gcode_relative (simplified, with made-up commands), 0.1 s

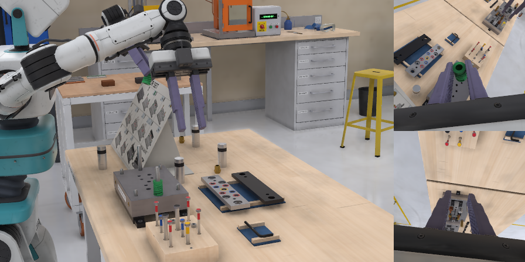R 482 -541 317, 9 -49 -87, 99 17 0, 34. L 428 -66 353, 35 -74 -58, -60 -65 47, 24. Base. Camera 320 -1742 636, 14 95 -27, 99 -15 -3

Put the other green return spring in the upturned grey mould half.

T2 G91 G1 X-5.7 Y-2.6 Z0.7 A1.4 B-2.7 C-2.4 S0.1
